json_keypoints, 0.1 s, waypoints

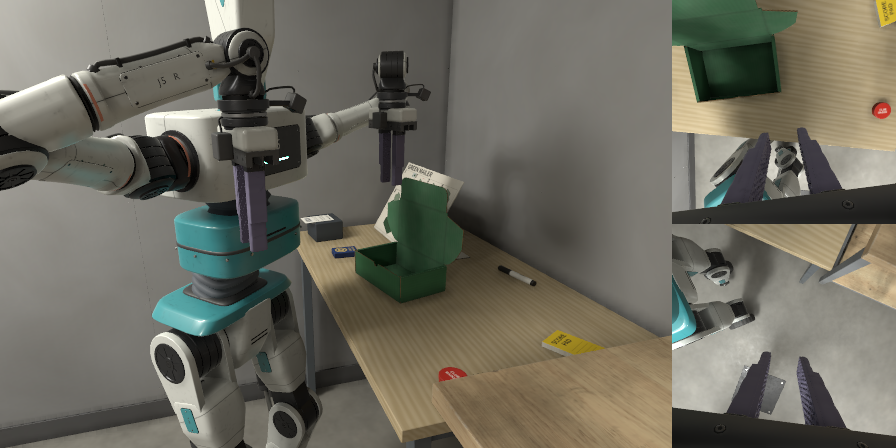R 306 -251 1128, -1 0 -100, 87 -50 0, 35. L 304 250 1128, 0 0 -100, 87 -50 0, 36. Base. Camera 743 -723 1342, -50 81 -29, 86 52 -2
{"right": {"points": [306.9, -250.5, 1248.2, 282.3, -237.1, 1128.3, 330.0, -264.6, 1128.1]}, "left": {"points": [303.8, 249.5, 1248.1, 328.3, 235.7, 1128.2, 280.0, 263.3, 1128.1]}, "base": [0.0, 0.0, 0.000]}

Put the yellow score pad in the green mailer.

{"right": {"points": [308.2, -249.8, 1248.3, 284.1, -235.5, 1128.4, 331.4, -263.7, 1128.1]}, "left": {"points": [302.6, 248.7, 1248.2, 328.0, 234.8, 1128.4, 280.0, 263.0, 1127.9]}, "base": [0.0, -1.0, 0.190]}
